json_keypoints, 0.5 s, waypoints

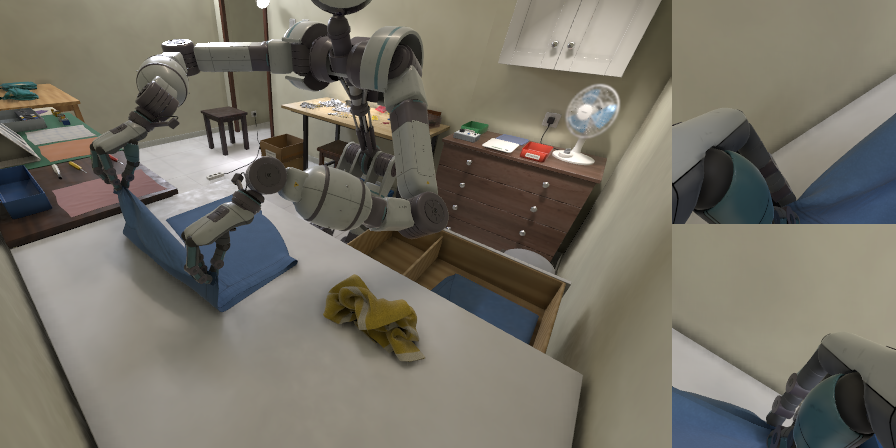R 820 -188 337, 23 0 -97, 97 0 23, 0, tips 23 45 154, 33 64 155, 5 59 153. L 810 228 262, 25 1 -97, -97 0 -25, 1, tips 20 -41 154, 26 -62 154, 6 -62 154. Base. Camera 1015 754 736, -65 -52 -55, -65 76 5
{"right": {"points": [791.8, -188.3, 453.6, 809.9, -188.2, 334.6, 829.3, -188.2, 339.2], "thumb": [23.3, 44.6, 153.6], "index": [32.9, 63.9, 155.3], "middle": [5.3, 59.4, 152.6]}, "left": {"points": [780.5, 227.2, 378.2, 799.7, 227.9, 259.3, 820.1, 227.9, 264.4], "thumb": [20.2, -40.6, 153.7], "index": [25.6, -62.1, 154.3], "middle": [5.9, -62.0, 153.8]}, "base": [0.0, 0.0, 0.000]}

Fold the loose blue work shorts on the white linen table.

{"right": {"points": [792.9, -189.1, 453.3, 810.3, -189.2, 334.2, 829.8, -189.3, 338.7], "thumb": [24.3, 72.0, 143.0], "index": [28.8, 44.6, 146.3], "middle": [6.1, 54.4, 149.9]}, "left": {"points": [780.5, 226.4, 379.4, 799.2, 228.1, 260.4, 818.6, 228.1, 265.1], "thumb": [24.2, -70.2, 143.6], "index": [28.9, -43.1, 146.7], "middle": [6.4, -55.9, 150.4]}, "base": [-62.3, 0.0, 0.000]}
